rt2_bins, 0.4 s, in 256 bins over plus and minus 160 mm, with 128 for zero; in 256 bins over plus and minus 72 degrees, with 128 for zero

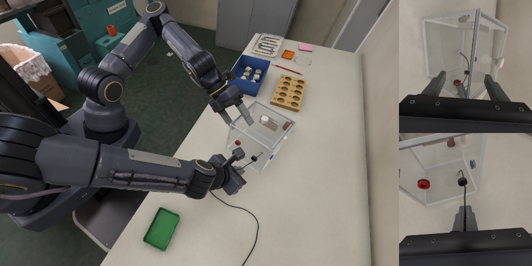R 574 241 45, 28 67 -69, 92 -40 -1, 2. L 512 356 127, 76 -15 -63, 62 -12 78, 78. Camera 610 -50 596, -33 51 -79, 85 53 -1

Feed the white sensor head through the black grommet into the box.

0 138 134 137 113 133 147 254 128 128 128 128 128 128 82
